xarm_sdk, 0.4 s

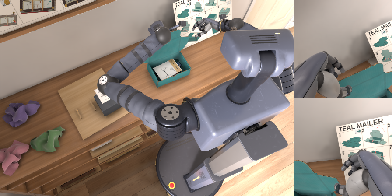R 577 -181 210, 10 76 -64, 99 -13 0, 21, tips 15 22 124, 15 72 125, 6 44 74, -10 40 66, -22 39 60. L 567 33 290, 18 -30 -94, -98 -5 -17, 21, tips 15 -22 124, 15 -72 125, 6 -44 75, -10 -40 66, -22 -39 59. Base. Camera -151 394 1171, 41 -15 -90, -37 -93 -1
right.set_servo_cartesian([577.4, -180.9, 209.9, -179.7, -50.2, 82.3])
right.set_gripper_position(183)
right.move_thumb(15.0, 22.0, 124.5)
right.move_index(15.3, 71.8, 125.3)
right.move_middle(6.2, 43.6, 74.3)
right.move_ring(-10.0, 40.0, 66.4)
right.move_little(-21.6, 39.1, 59.9)
left.set_servo_cartesian([567.1, 33.2, 290.0, -169.7, -17.5, -90.3])
left.set_gripper_position(186)
left.move_thumb(14.9, -21.7, 124.4)
left.move_index(15.3, -71.5, 125.3)
left.move_middle(6.2, -43.9, 74.6)
left.move_ring(-9.9, -39.7, 65.8)
left.move_little(-21.7, -39.4, 59.1)
base.move(0.0, 0.0, 0.0)

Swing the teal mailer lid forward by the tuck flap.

right.set_servo_cartesian([577.3, -181.1, 209.8, -179.7, -50.2, 82.3])
right.set_gripper_position(180)
right.move_thumb(14.8, 22.1, 124.4)
right.move_index(15.2, 71.8, 125.2)
right.move_middle(6.9, 43.3, 74.4)
right.move_ring(-10.0, 40.0, 66.0)
right.move_little(-21.2, 38.4, 59.5)
left.set_servo_cartesian([575.0, 20.4, 257.4, -169.7, -17.5, -90.3])
left.set_gripper_position(187)
left.move_thumb(15.0, -21.4, 124.4)
left.move_index(15.4, -71.5, 125.4)
left.move_middle(6.2, -43.4, 74.3)
left.move_ring(-10.0, -39.6, 65.9)
left.move_little(-21.4, -38.9, 60.0)
